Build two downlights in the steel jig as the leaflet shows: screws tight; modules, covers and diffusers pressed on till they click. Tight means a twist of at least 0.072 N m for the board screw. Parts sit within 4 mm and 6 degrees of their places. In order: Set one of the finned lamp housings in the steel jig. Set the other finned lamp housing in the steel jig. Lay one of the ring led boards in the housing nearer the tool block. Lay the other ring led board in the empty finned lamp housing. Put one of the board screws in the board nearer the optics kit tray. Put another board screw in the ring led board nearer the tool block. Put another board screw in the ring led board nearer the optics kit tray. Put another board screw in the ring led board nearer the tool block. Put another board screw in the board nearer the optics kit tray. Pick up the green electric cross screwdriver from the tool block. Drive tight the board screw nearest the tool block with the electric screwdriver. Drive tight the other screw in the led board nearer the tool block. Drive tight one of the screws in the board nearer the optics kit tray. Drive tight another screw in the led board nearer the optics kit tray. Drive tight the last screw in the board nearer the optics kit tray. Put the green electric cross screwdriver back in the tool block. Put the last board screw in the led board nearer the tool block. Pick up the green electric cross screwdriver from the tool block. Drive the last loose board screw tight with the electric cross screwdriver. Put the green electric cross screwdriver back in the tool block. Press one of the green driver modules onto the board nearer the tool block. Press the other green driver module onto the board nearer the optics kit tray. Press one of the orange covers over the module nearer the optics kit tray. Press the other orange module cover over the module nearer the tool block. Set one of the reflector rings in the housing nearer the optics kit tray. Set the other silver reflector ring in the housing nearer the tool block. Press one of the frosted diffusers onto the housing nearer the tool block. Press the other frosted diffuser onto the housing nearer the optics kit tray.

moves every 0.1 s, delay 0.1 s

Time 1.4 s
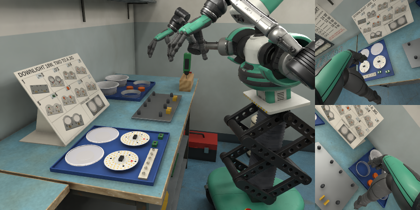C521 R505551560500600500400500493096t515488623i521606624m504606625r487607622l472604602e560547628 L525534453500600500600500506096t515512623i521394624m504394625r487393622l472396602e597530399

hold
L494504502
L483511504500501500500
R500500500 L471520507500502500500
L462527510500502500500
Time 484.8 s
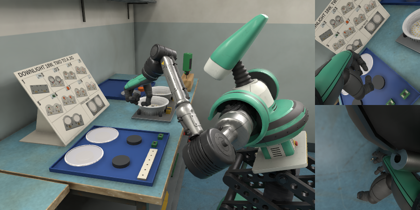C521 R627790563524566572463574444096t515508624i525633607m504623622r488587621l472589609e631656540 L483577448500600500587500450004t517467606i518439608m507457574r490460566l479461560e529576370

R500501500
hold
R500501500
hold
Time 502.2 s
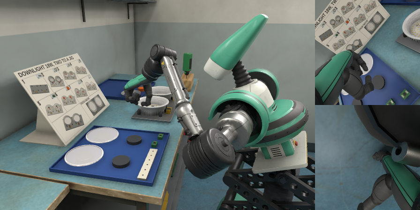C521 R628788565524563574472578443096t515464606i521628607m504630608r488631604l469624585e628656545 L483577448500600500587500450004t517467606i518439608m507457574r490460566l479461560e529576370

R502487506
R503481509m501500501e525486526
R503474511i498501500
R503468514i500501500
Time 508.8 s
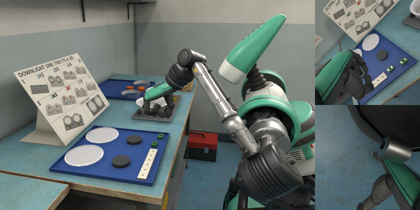C521 R620788556508564576483576437096t515463606i521629607m504630608r488631604l470623586e630655541 L499577423500600500593500463004t517467606i518439608m507457574r490460566l479461560e556576351

R513502497501508501500
R509501498501505501500
hold
hold
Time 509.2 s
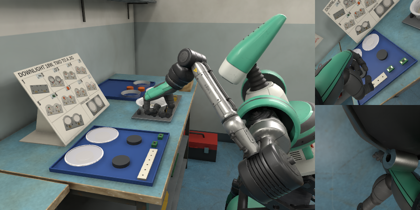C521 R624789555515564575476576440096t515463606i521629607m504630608r488631604l470623586e631656538 L499577423500600500593500463004t517467606i518439608m507457574r490460566l479461560e556576351

R500500500
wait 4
R499500500e496500504
Re494499505
hold
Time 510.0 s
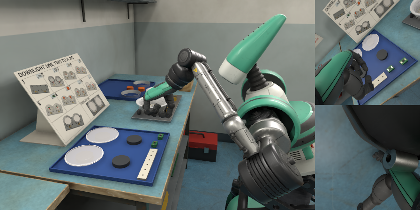C521 R625789555515564575476576440096t515463606i521629607m504630608r488631604l470623586e631656539 L499577423500600500593500463004t517467606i518439608m507457574r490460566l479461560e556576351

R500501500
R500503500
R500504499
R500503500
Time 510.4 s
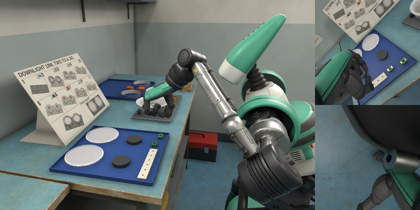C521 R624789555515564575476576440096t515463606i521629607m504630608r488631604l470623586e628656538 L499577423500600500593500463004t517467606i518439608m507457574r490460566l479461560e556576351

R499501500
hold
hold
hold
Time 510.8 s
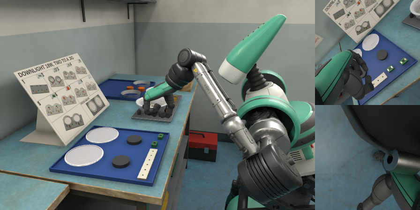C521 R624790555515564575476576440096t515463606i522630607m504630608r488631604l470623586e627657535 L499577423500600500593500463004t517467606i518439608m507457574r490460566l479461560e556576351

Ri499500499m500501499
hold
Re495500500
R499500500
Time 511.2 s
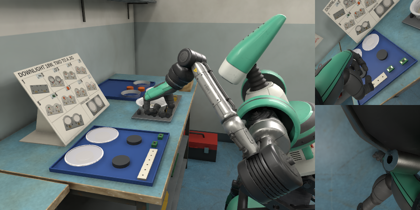C521 R624790555515564575476576440096t515463606i522630607m504630608r488631604l470623586e627657535 L499577423500600500593500463004t517467606i518439608m507457574r490460566l479461560e556576351

Rm501501500e493499501
hold
R499499501e495499503
R499500500500500501500e494499501
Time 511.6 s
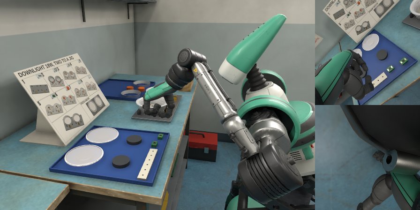C521 R624790555515564575476576440096t515463606i521630606m503631608r488631604l470623586e624656535 L499577423500600500593500463004t517467606i518439608m507457574r490460566l479461560e556576351

R498500500i499500501e494500500
Rm501500500e496500497
R499501500
R501502501
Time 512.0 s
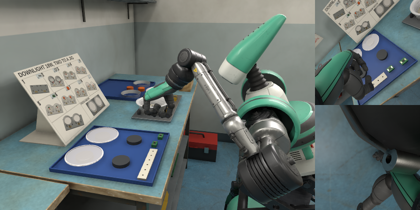C521 R624790555514564575476576440096t515463606i521630607m504631608r488631604l470623586e622656535 L499577423500600500593500463004t517467606i518439608m507457574r490460566l479461560e556576351

Re502504473
R500500500i499501499m501500500
R499499499
hold
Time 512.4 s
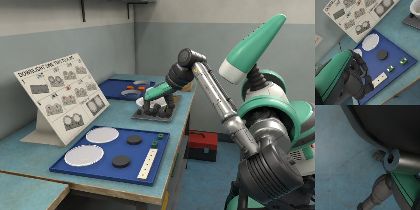C521 R624791555514565575476576439096t515463606i522629608m504630608r488631604l470623586e623658527 L499578423500600500593500463004t517467606i518439608m507457574r490460566l479461560e556576351

Ri498501499
hold
Ri498501499
hold
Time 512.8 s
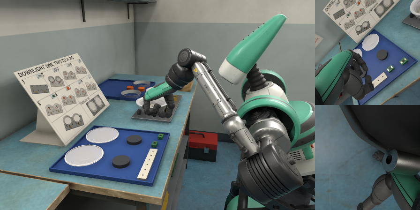C521 R624791555514564575476576439096t515463606i522630607m504630608r488631604l470623586e623658524 L499577423500600500593500463004t517467606i518439608m507457574r490460566l479461560e556576351

hold
hold
R500500501e499498519
Re497496534
